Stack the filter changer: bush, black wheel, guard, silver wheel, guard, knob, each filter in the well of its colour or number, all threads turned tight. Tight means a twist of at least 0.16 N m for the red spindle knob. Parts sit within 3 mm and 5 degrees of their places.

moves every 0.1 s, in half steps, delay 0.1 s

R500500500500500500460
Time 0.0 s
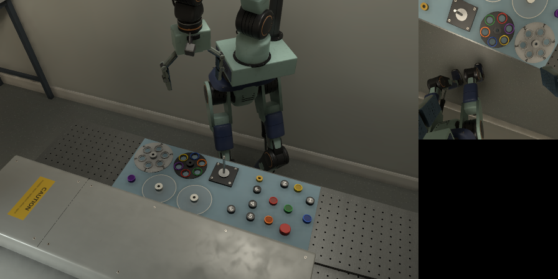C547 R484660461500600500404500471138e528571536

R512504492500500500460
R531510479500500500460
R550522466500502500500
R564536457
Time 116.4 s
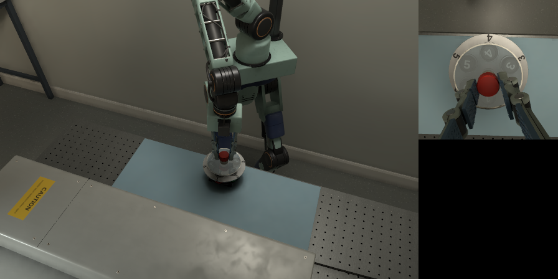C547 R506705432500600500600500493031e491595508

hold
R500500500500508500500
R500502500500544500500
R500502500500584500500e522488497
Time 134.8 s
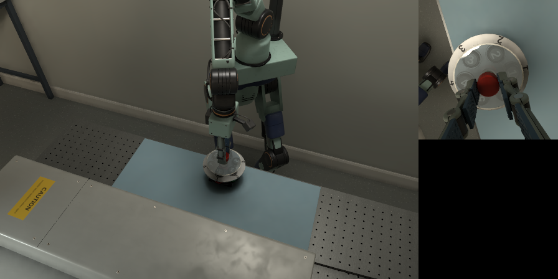C547 R506706432501600500459500409030e508587505

R499500498500606500500
R499500498500606500500e522496497
R499500498500606500500
R499500498498606501500
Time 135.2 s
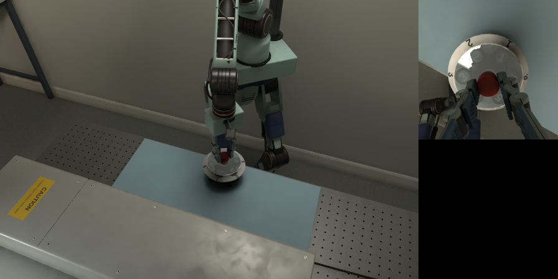C547 R506706432501600500403500475030e515586504

R499500498500608500500
R499500498500608500500
R499500498498606501500
R499500498498604501500
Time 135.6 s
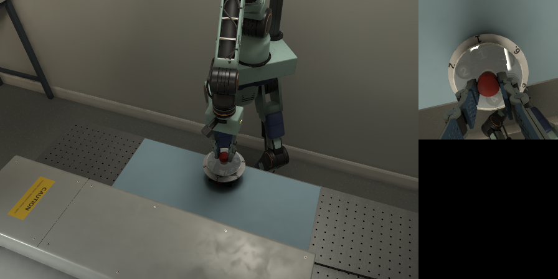C547 R506706432500600499415500553030e521585502

R497500499500606500500
R497500499498606501500
R497500499498604501500e520500495
R497500499500606500500
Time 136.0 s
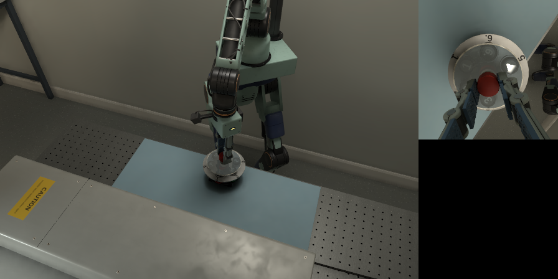C547 R506706432500600499476501597030e527585501

R497500499500608500500
R497500499498608501500
R497500499500606500500
R497500499500608500500
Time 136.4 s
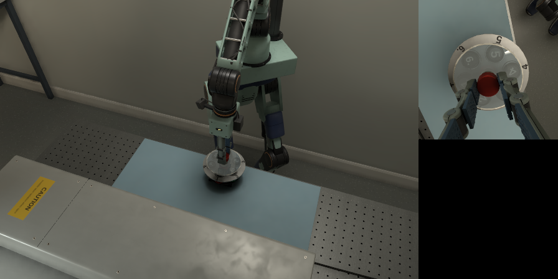C547 R506706431500600499553501585030e532586499

R498500501500608500500
R498500501500604500500
R498500501500590500500e517504494
R498500501500574500500
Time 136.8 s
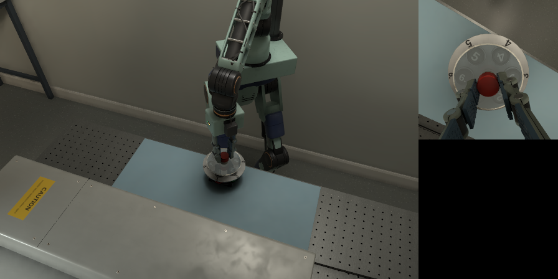C547 R506706431500600500597500524030e537587497

R498500501500560500500
R500500500500552500500
R500500500501530502500
hold
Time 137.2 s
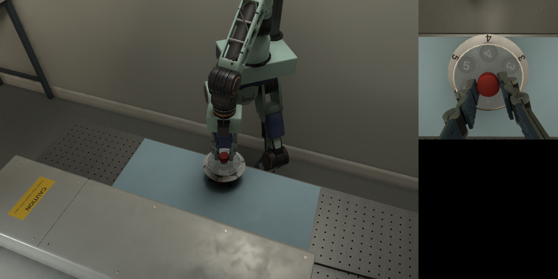C547 R506706431500600500599500486031e539587497

R500500500500502500500
hold
hold
R500502500500528500500
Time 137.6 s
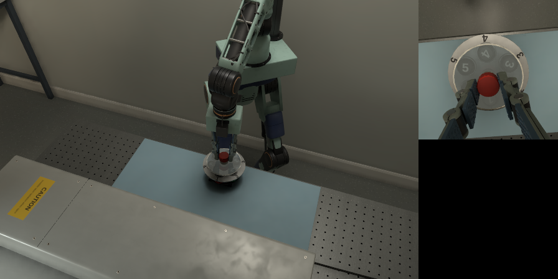C547 R506706431500600500598500481030e540587496

R500502500500554500500e536512488
R500502500500542500500
hold
R500500500500506500500
